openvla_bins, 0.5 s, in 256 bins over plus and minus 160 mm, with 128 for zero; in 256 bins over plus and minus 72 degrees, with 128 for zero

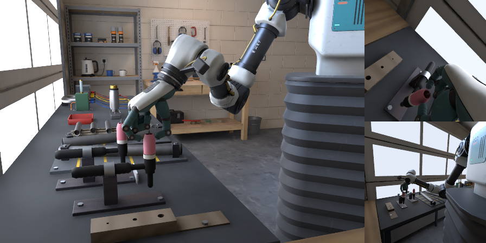R -77 45 664, -1 98 20, -91 8 -40, 19, tips 17 24 107, 17 70 108, 6 45 68, -10 41 60, -21 39 54. Base. Camera 320, 0 -98 -20

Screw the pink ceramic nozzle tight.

128 128 126 128 36 110 49 128 128 128 128 128 128 128 127 132 128 128 131 128 128 130 128 128 128
